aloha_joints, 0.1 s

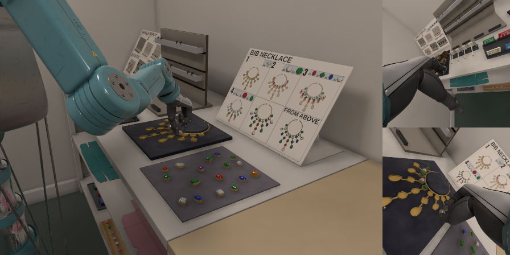R joints -4 42 -11 111 17 -61 37, 412 -351 55, 0 0 -100, 99 -17 0, 4, tips 15 34 124, 16 60 125, 7 44 67. L joints 8 40 -1 143 32 -101 32, 372 283 238, 0 0 -100, -100 0 0, 96, tips 15 12 123, 21 -106 124, 4 -106 125. Torso joints 399. Base. Camera -297 -807 418, 80 47 -39, 51 -86 0
[0.137, 0.690, -0.024, 2.495, 0.558, -1.756, 0.555, 1.00, 0.015, 0.012, 0.123, 0.021, -0.106, 0.124, 0.004, -0.106, 0.125, -0.064, 0.727, -0.197, 1.942, 0.299, -1.066, 0.652, 0.04, 0.015, 0.034, 0.124, 0.016, 0.060, 0.125, 0.007, 0.044, 0.067, 0.399, 0.000, 0.000, 0.000]

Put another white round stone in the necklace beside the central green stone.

[0.135, 0.690, -0.022, 2.496, 0.559, -1.755, 0.555, 1.00, 0.015, 0.012, 0.123, 0.021, -0.106, 0.124, 0.004, -0.106, 0.125, 0.102, 0.620, -0.293, 1.830, 0.242, -1.107, 0.633, 0.00, 0.016, 0.038, 0.123, 0.016, 0.056, 0.124, 0.007, 0.044, 0.067, 0.399, 0.000, 0.000, 0.000]
